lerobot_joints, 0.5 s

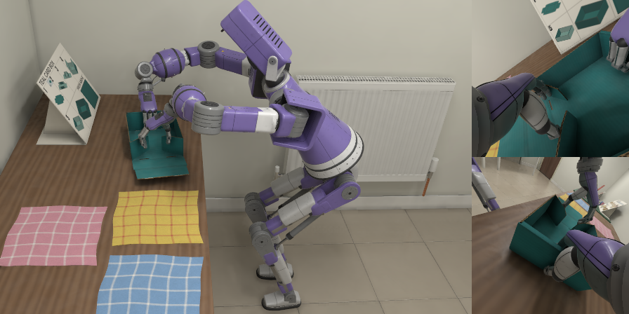R joints -50 139 76 66 134 -74 -84, 586 -190 26, 0 -2 -100, -16 99 -2, 4, tips 15 39 123, 20 57 124, 4 57 124, -12 58 122. L joints 139 23 -105 107 62 -80 97, 559 15 63, -1 0 -100, -99 -14 1, 72, tips 15 -3 124, 21 -90 126, 4 -91 125, -13 -91 121. Torso joints 268. Base. Camera 471 1662 1051, -11 -84 -54, -99 9 6
{"right_j1.pos": -50.2, "right_j2.pos": 138.8, "right_j3.pos": 76.2, "right_j4.pos": 66.1, "right_j5.pos": 133.7, "right_j6.pos": -74.2, "right_j7.pos": -83.5, "right_grip.pos": 4, "right_thumb_x.pos": 15.4, "right_thumb_y.pos": 38.6, "right_thumb_z.pos": 123.2, "right_index_x.pos": 20.1, "right_index_y.pos": 57.0, "right_index_z.pos": 124.5, "right_middle_x.pos": 3.8, "right_middle_y.pos": 57.3, "right_middle_z.pos": 123.6, "right_ring_x.pos": -12.0, "right_ring_y.pos": 57.9, "right_ring_z.pos": 121.7, "left_j1.pos": 139.1, "left_j2.pos": 23.3, "left_j3.pos": -104.5, "left_j4.pos": 107.3, "left_j5.pos": 61.5, "left_j6.pos": -80.0, "left_j7.pos": 97.0, "left_grip.pos": 75, "left_thumb_x.pos": 15.0, "left_thumb_y.pos": -3.3, "left_thumb_z.pos": 124.4, "left_index_x.pos": 21.2, "left_index_y.pos": -90.4, "left_index_z.pos": 125.6, "left_middle_x.pos": 4.1, "left_middle_y.pos": -90.7, "left_middle_z.pos": 125.3, "left_ring_x.pos": -12.6, "left_ring_y.pos": -91.1, "left_ring_z.pos": 121.4, "t1.pos": 267.7, "forward.pos": 0.0, "left.pos": 0.0, "turn_left.pos": 0.0}

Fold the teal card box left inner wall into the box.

{"right_j1.pos": -50.5, "right_j2.pos": 138.9, "right_j3.pos": 76.1, "right_j4.pos": 65.8, "right_j5.pos": 133.7, "right_j6.pos": -74.1, "right_j7.pos": -83.6, "right_grip.pos": 0, "right_thumb_x.pos": 14.9, "right_thumb_y.pos": 64.8, "right_thumb_z.pos": 111.1, "right_index_x.pos": 19.6, "right_index_y.pos": 41.2, "right_index_z.pos": 117.6, "right_middle_x.pos": 4.5, "right_middle_y.pos": 47.5, "right_middle_z.pos": 118.8, "right_ring_x.pos": -12.2, "right_ring_y.pos": 55.4, "right_ring_z.pos": 120.2, "left_j1.pos": 138.9, "left_j2.pos": 22.5, "left_j3.pos": -104.4, "left_j4.pos": 106.5, "left_j5.pos": 61.6, "left_j6.pos": -80.2, "left_j7.pos": 97.0, "left_grip.pos": 100, "left_thumb_x.pos": 16.3, "left_thumb_y.pos": 13.6, "left_thumb_z.pos": 122.5, "left_index_x.pos": 21.1, "left_index_y.pos": -104.2, "left_index_z.pos": 124.9, "left_middle_x.pos": 4.1, "left_middle_y.pos": -104.4, "left_middle_z.pos": 125.3, "left_ring_x.pos": -12.6, "left_ring_y.pos": -103.7, "left_ring_z.pos": 121.4, "t1.pos": 267.6, "forward.pos": 0.0, "left.pos": -0.1, "turn_left.pos": 0.0}
